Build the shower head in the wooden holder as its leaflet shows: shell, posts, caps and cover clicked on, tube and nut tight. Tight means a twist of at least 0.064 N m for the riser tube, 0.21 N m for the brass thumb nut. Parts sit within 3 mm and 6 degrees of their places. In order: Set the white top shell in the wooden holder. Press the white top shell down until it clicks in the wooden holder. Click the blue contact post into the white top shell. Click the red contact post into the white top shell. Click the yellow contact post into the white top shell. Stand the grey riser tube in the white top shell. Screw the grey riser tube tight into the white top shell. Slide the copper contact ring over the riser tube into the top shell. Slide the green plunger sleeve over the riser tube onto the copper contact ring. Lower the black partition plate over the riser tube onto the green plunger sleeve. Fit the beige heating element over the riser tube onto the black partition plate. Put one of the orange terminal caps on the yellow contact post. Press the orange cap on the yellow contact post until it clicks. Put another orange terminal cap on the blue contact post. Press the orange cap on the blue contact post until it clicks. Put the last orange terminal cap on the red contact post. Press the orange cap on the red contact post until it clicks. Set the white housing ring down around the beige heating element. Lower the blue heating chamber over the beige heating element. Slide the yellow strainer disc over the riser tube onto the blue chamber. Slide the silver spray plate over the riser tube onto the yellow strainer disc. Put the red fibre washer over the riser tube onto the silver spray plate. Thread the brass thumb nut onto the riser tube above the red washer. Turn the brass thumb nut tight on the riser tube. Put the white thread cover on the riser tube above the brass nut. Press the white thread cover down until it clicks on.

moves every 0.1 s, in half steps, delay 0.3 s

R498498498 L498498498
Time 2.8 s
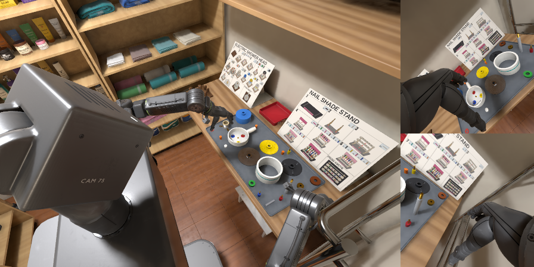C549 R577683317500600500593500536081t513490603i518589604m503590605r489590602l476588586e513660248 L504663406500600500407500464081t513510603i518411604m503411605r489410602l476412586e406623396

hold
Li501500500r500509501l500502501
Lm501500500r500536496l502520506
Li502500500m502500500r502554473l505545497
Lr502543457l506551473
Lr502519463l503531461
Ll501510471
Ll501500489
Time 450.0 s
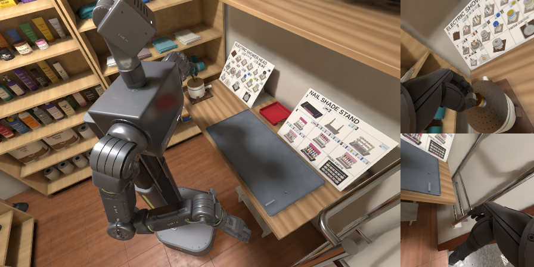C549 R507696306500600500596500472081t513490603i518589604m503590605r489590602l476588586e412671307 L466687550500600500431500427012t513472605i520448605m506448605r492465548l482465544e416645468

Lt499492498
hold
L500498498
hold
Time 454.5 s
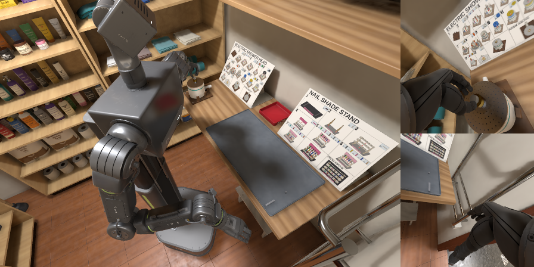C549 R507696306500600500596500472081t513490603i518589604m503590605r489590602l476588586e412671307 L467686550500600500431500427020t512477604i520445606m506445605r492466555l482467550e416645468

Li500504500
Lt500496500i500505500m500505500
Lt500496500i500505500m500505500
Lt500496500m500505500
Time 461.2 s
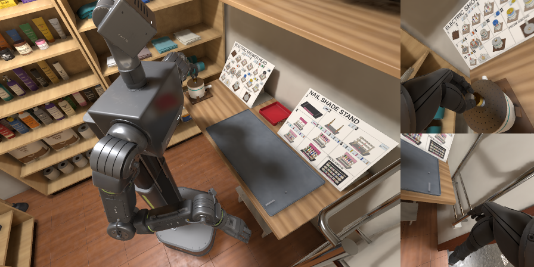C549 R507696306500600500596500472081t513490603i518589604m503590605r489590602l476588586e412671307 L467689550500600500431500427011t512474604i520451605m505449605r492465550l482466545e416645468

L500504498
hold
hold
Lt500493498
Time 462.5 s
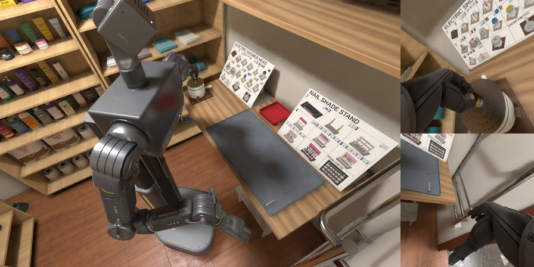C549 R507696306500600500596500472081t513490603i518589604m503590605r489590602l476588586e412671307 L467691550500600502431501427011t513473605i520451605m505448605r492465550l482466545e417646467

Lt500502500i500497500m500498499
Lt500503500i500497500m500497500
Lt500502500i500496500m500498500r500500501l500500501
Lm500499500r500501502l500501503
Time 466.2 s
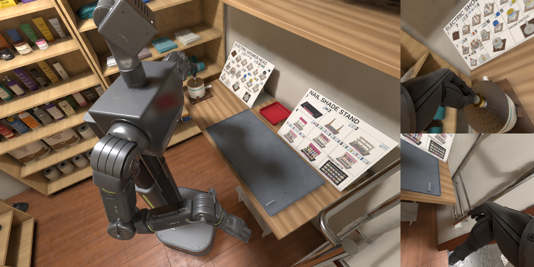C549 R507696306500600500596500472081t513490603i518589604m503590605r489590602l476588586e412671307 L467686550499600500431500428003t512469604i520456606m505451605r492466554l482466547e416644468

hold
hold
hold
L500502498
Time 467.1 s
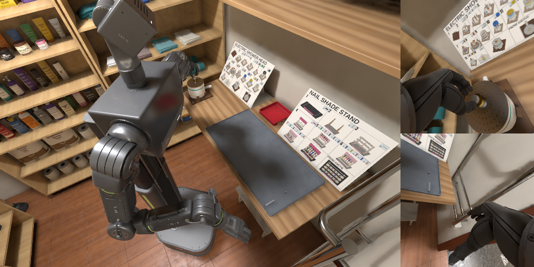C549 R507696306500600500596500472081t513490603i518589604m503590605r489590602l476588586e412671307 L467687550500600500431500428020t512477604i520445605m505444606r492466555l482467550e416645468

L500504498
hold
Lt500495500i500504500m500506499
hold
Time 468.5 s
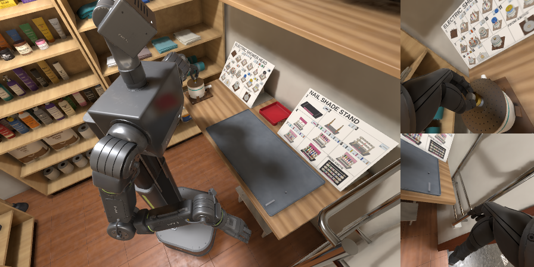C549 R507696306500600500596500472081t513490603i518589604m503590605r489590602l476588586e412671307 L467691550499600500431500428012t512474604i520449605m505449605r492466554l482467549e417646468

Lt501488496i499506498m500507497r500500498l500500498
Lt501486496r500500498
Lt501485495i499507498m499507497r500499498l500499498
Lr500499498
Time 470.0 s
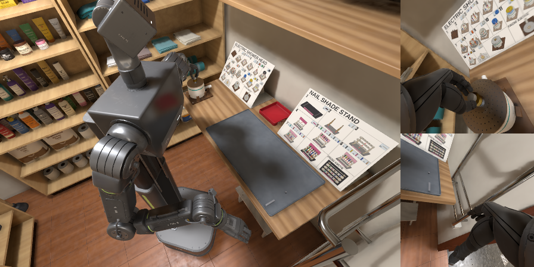C549 R507696306500600500596500472081t513490603i518589604m503590605r489590602l476588586e412671307 L467690550500600500431500428019t512477605i520445605m506445605r492467549l482467545e417645468

L501480496r500500502
L499462492t500502500i500498500m500498500l501500501
L493454470t500507500i500492500m499493500r500500502l501500501
L487454443t500513500i500487500m499487500l500500501
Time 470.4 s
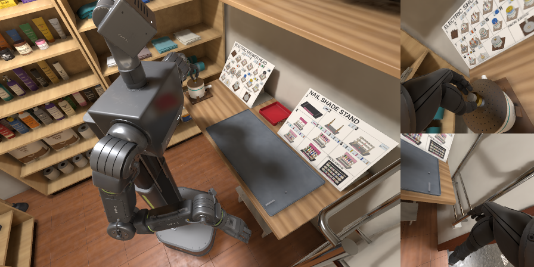C549 R507696306500600500596500472081t513490603i518589604m503590605r489590602l476588586e412671307 L467689550499600500431500428023t512478605i520444605m506443606r492467552l482467548e417645468

L481458418t501516500i500483500m500484500l500500502
L477462401i500488500r500500501e452504423
L477464393
L479468393
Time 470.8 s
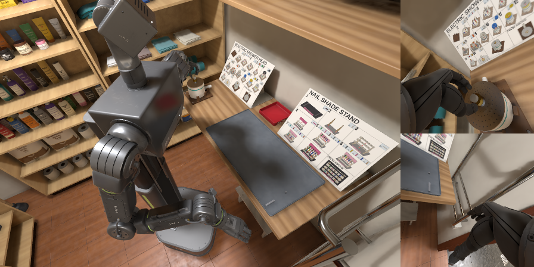C549 R507696306500600500596500472081t513490603i518589604m503590605r489590602l476588586e412671307 L466682545499600501431500428041t512487605i520434605m505433606r492467554l482467549e411644463

L482472408t500501500
L487480431
L491488458
hold
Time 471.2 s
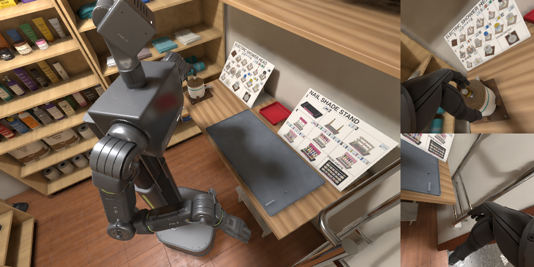C549 R507696306500600500596500472081t513490603i518589604m503590605r489590602l476588586e412671307 L462677530499600501431500427059t513496605i520425605m506425606r492467555l482467550e405644452

L499498492
hold
hold
hold
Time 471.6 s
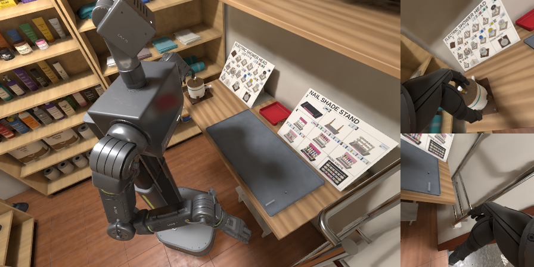C549 R507696306500600500596500472081t513490603i518589604m503590605r489590602l476588586e412670307 L460674521499600501431500428060t513497605i520425605m506425606r492467555l482467550e401643445

hold
hold
hold
hold
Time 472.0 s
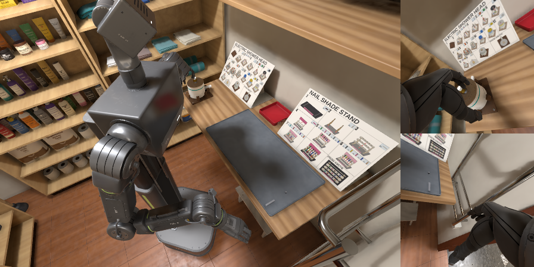C549 R507696306500600500596500472081t513490603i518589604m503590605r489590602l476588586e412670307 L460674521499600500431500428060t513497605i520425605m506425606r492467555l482467550e401643445

hold
hold
hold
hold
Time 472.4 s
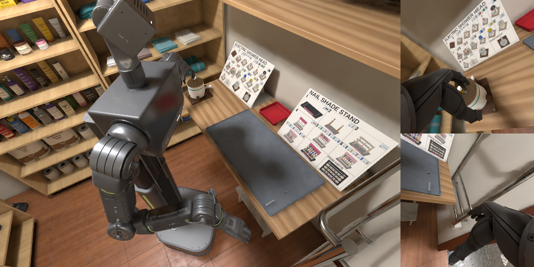C549 R507696306500600500596500472081t513490603i518589604m503590605r489590602l476588586e412670307 L460674521499600500431500428060t513497605i520425605m506425606r492467555l482467550e401643445

done
